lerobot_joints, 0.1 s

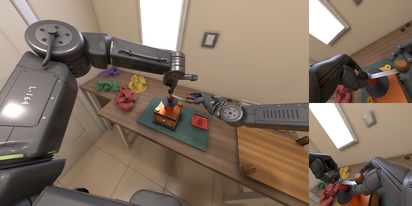R joints 120 47 -143 121 150 30 32, 545 -85 229, 22 91 -36, 97 -24 0, 18, tips 13 18 104, 13 61 105, 5 36 62, -8 34 56, -18 33 50. L joints 117 15 -113 95 77 -70 89, 564 3 247, 0 0 -100, -99 -11 0, 11, tips 13 -23 104, 13 -56 105, 6 -38 53, -8 -36 47, -18 -35 43. Torso joints 702. Base. Camera 134 13 575, 70 13 -70, 18 -98 0
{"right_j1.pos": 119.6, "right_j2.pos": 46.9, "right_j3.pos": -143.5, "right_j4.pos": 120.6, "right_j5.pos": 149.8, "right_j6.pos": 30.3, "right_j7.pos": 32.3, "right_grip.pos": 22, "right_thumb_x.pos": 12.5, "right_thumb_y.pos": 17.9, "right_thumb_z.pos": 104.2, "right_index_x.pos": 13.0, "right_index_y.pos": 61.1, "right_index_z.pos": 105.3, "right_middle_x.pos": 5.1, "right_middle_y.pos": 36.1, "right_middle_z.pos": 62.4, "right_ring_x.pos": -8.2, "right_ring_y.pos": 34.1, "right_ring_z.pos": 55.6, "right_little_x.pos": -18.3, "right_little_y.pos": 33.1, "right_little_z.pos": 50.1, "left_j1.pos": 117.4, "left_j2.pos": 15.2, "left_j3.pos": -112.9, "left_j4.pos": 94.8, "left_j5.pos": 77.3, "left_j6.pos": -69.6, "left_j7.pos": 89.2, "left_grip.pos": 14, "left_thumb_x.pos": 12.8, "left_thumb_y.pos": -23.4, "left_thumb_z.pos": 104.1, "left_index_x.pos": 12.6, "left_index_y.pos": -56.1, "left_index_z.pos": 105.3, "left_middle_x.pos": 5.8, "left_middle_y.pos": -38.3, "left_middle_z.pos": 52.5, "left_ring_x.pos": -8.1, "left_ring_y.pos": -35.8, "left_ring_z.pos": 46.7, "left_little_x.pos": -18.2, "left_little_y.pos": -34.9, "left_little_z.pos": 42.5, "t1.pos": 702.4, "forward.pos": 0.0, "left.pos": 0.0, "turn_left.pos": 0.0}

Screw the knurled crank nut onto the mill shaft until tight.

{"right_j1.pos": 119.7, "right_j2.pos": 46.9, "right_j3.pos": -143.5, "right_j4.pos": 120.7, "right_j5.pos": 149.8, "right_j6.pos": 30.3, "right_j7.pos": 32.2, "right_grip.pos": 23, "right_thumb_x.pos": 12.6, "right_thumb_y.pos": 17.8, "right_thumb_z.pos": 104.2, "right_index_x.pos": 13.0, "right_index_y.pos": 61.1, "right_index_z.pos": 105.3, "right_middle_x.pos": 5.8, "right_middle_y.pos": 36.2, "right_middle_z.pos": 62.0, "right_ring_x.pos": -9.0, "right_ring_y.pos": 34.1, "right_ring_z.pos": 55.6, "right_little_x.pos": -18.1, "right_little_y.pos": 33.2, "right_little_z.pos": 50.2, "left_j1.pos": 117.5, "left_j2.pos": 15.2, "left_j3.pos": -112.8, "left_j4.pos": 94.8, "left_j5.pos": 77.5, "left_j6.pos": -69.7, "left_j7.pos": 89.1, "left_grip.pos": 0, "left_thumb_x.pos": 13.7, "left_thumb_y.pos": -34.3, "left_thumb_z.pos": 101.2, "left_index_x.pos": 14.3, "left_index_y.pos": -44.2, "left_index_z.pos": 102.2, "left_middle_x.pos": 5.8, "left_middle_y.pos": -37.9, "left_middle_z.pos": 53.0, "left_ring_x.pos": -8.2, "left_ring_y.pos": -35.5, "left_ring_z.pos": 46.9, "left_little_x.pos": -18.0, "left_little_y.pos": -34.9, "left_little_z.pos": 42.5, "t1.pos": 702.4, "forward.pos": 0.1, "left.pos": -0.1, "turn_left.pos": 0.0}
